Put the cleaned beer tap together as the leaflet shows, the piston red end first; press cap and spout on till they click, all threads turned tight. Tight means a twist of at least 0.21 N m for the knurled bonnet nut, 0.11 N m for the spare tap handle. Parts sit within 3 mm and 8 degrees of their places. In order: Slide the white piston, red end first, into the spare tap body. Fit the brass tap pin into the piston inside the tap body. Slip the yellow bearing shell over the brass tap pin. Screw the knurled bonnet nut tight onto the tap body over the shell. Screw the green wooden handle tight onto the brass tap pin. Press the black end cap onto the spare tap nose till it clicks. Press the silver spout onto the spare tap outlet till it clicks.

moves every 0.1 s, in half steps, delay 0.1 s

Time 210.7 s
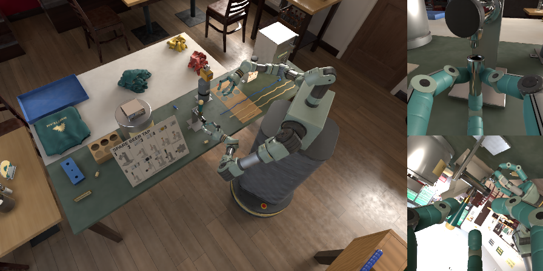C558 R544793524432543441569511428044t500470646i526515647m474515646e654780563 L514829476422506563552450569018t500515645i513494646m481489646e545796377

L482496510
L482496510
L485496507
L491492506
L496490501
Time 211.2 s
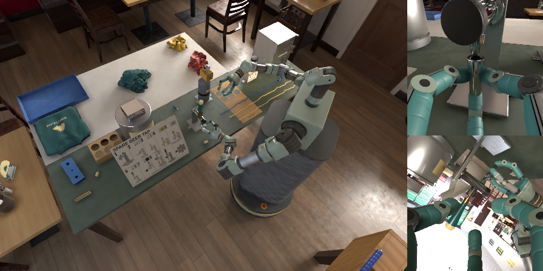C558 R544793524432543441569510428044t500470646i526515647m474515646e654780563 L510829479422506563552450569018t500515645i513494646m481489646e544795380

L498486500503500503500
L500486500505500505500
L500488500508500508500
L500490500510500506500
L500492500507500505500
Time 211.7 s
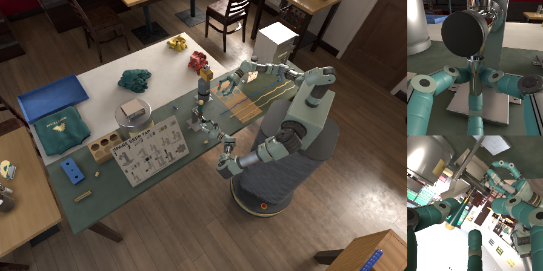C558 R544793524432543441569510428044t500470646i526515647m474515646e654780563 L510827479422501563554449568018t500515645i513494646m481490646e544795380

L502494500
L502496500500500502500
hold
hold
L502494498t501485492i484514488m512507494
L502490498t501479488i476518481m521512488
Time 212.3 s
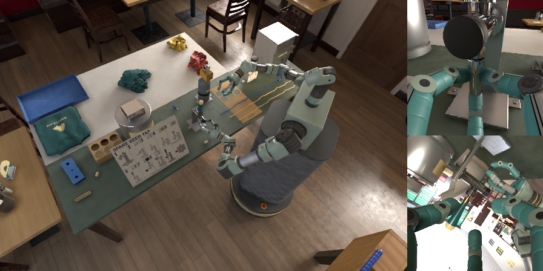C558 R544793524432543441569510428044t500470646i526515647m474515646e654780563 L510826479422499563554449566018t500515645i513494646m481490646e545796380

L502484498t501479488i475519480
L502476500t501479488
L502470498t501479488
L500466498t501477485i474522476m524515485
L500464498t500476485i470519474m532519477
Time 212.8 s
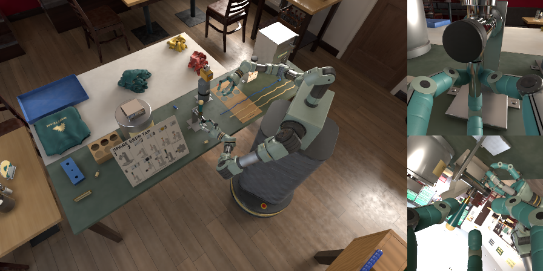C558 R544793524432543441569510428044t500470646i526515647m474515646e654780563 L510825479422501563554449567017t500513645i510492645m480488646e544795379

L500464498t500474483i468521471m536521473
hold
L499466496
hold
hold
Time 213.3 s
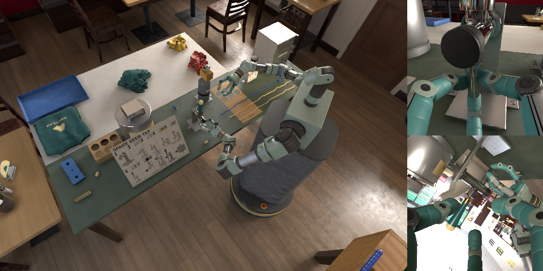C558 R544793524432543441569510428044t500470646i526515647m474515646e654780563 L510825480423502563554449567017t500511644i506488644m480487646e544794379

L499480496
L500492498
L500504498
L502512498
L502510498m533520474
hold
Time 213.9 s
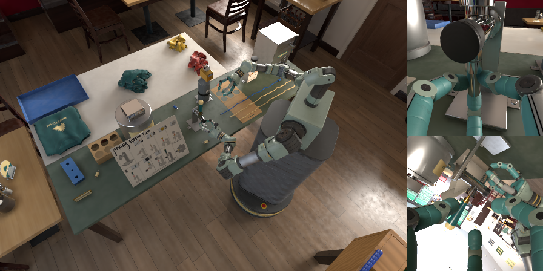C558 R545793524432543441569511428044t500470646i526515647m474515646e654780563 L510826480422499563555449567013t500512644i505488644m485490645e545796380

L501502496t500475483i474526472m528517478
hold
L503500495
Lt500480487i477518480m520513485
Lt500493496i492508495m507505496
Lt500501500i501500500m499500500
Lt500502500i503500500m498499500
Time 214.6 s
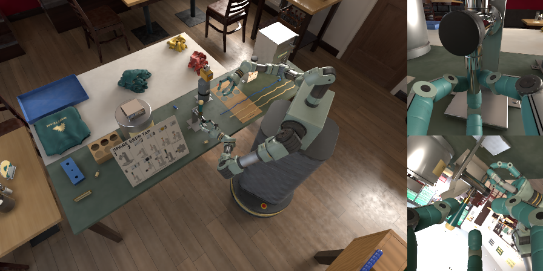C558 R544793524432543441569510428044t500470646i526515647m474515646e654780563 L510827480422498563555449566013t500513645i505487644m486491644e545796380

Lt500503500i503499500m498498500
Lt500503500i504499500m497499500
Lt500512501i514496501m490495501
Li515499502
Lt500509501i512500501m494497501
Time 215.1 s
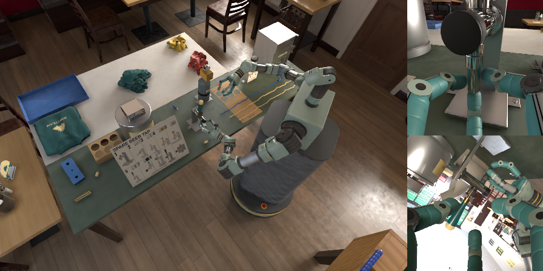C558 R544793524432543441569511428044t500470646i526515647m474515646e654780563 L510827480422499563554449566029t500522645i514484645m479487645e545796380

Li507502501m499500501
hold
L507498494
L514496489
L526496478
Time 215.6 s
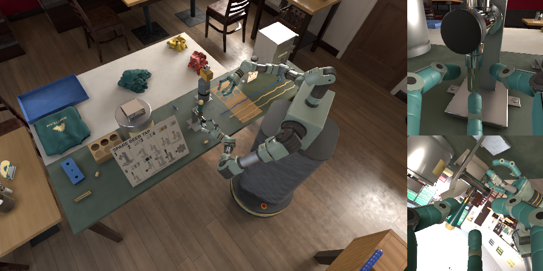C558 R544793524432543441569510428044t500470646i526515647m474515646e654780563 L511827479422499563554449566039t500528646i524486646m476486646e545797380

L536496469
L548490460e509502469
L557482454
L564466448
L568454445
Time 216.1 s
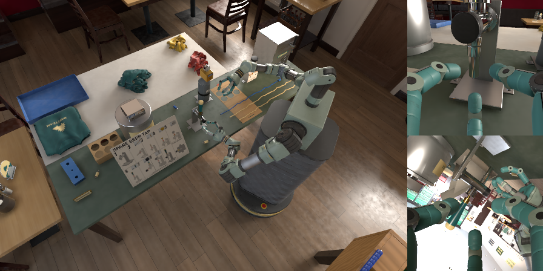C558 R544793524432543441569511428044t500470646i526515647m474515646e654780563 L518826473422499563554449566039t500528646i524486646m476486646e547797374

L566444446
L559440452
L543450463
L531464474
hold
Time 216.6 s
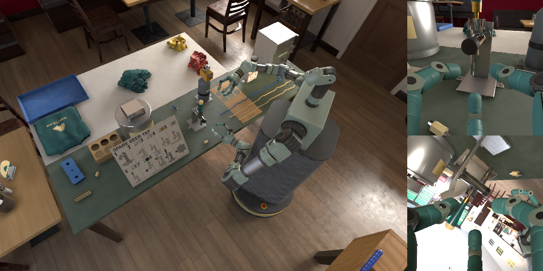C558 R544793524432543441569511428044t500470646i526515647m474515646e654780563 L532815462422499563554449567039t500528646i524486646m476486646e551796362

L507490494
hold
hold
hold
hold
